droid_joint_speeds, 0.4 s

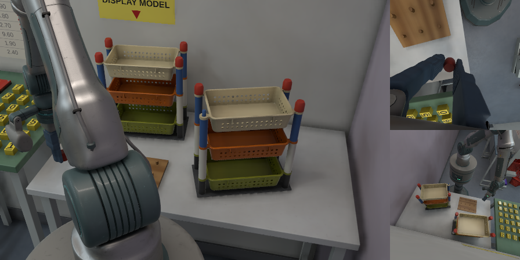R joints -56 38 115 1 27 -19, 306 408 107, 0 1 -100, -96 26 0, 23. Torso joints 253. Base. Camera -328 -318 849, 73 35 -59, 45 -89 1

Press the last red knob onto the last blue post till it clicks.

[0.31, -0.46, 0.25, 0.00, 0.21, -0.31, 0.85, 0.000, 0.000, 0.000, 0.000]
